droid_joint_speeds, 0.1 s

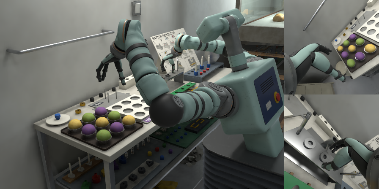R joints 96 72 -54 108 97 -103 87, 623 -221 114, 1 -8 -100, 100 1 1, 49, tips 12 8 104, 20 72 105, 5 68 105. L joints 132 123 -68 116 140 -114 67, 420 421 272, 0 0 -100, -100 -9 0, 81, tips 13 10 103, 18 -89 104, 3 -90 105. Torso joints 90. Base. Camera -279 1090 592, 60 -71 -37, -77 -63 -4

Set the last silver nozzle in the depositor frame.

[0.36, 0.16, 0.10, -0.26, 0.47, -0.29, -0.20, 0.44, 0.000, 0.000, 0.000, 0.000, 0.000, 0.000, 0.000, 0.000, 0.000, 0.00, -0.01, 0.00, 0.00, 0.00, 0.00, 0.01, 0.00, 0.000, 0.000, 0.000, 0.000, 0.000, 0.000, 0.000, 0.000, 0.000, 0.000, 0.000, 0.000, 0.00]
